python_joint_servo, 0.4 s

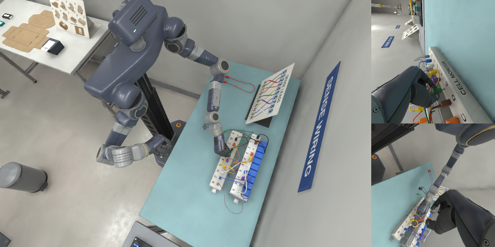R joints 106 56 -51 122 120 -107 -89, 281 -304 347, 56 10 -82, -18 98 0, 14, tips 15 26 124, 15 68 125, 6 43 74, -10 40 66, -22 39 59. L joints 11 50 -98 76 -4 -30 4, 525 -124 74, 77 0 -64, 0 100 -1, 2, tips 16 -34 124, 16 -56 126, 6 -45 62, -10 -43 56, -22 -42 51. Torso joints 737. Base. Camera 577 -489 1222, -29 35 -89, 89 44 -12
right.servo_j([1.857, 0.983, -0.885, 2.132, 2.095, -1.861, -1.560])
right.gripper.move(0.014)
right.move_thumb(0.015, 0.026, 0.124)
right.move_index(0.015, 0.068, 0.125)
right.move_middle(0.006, 0.043, 0.074)
right.move_ring(-0.010, 0.040, 0.066)
right.move_little(-0.022, 0.039, 0.059)
left.servo_j([0.198, 0.867, -1.716, 1.322, -0.070, -0.526, 0.064])
left.gripper.move(0.002)
left.move_thumb(0.016, -0.034, 0.124)
left.move_index(0.016, -0.056, 0.126)
left.move_middle(0.006, -0.045, 0.062)
left.move_ring(-0.010, -0.043, 0.056)
left.move_little(-0.022, -0.042, 0.051)
torso.move(0.737)
base.move(0.000, 0.000, 0.000)

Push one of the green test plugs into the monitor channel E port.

right.servo_j([1.854, 0.985, -0.885, 2.132, 2.095, -1.859, -1.559])
right.move_little(-0.021, 0.039, 0.059)
left.servo_j([0.213, 0.836, -1.717, 1.291, -0.106, -0.490, 0.068])
left.gripper.move(0.000)
left.move_thumb(0.021, -0.071, 0.105)
left.move_index(0.024, -0.020, 0.104)
left.move_middle(0.006, -0.045, 0.063)
left.move_ring(-0.011, -0.043, 0.056)
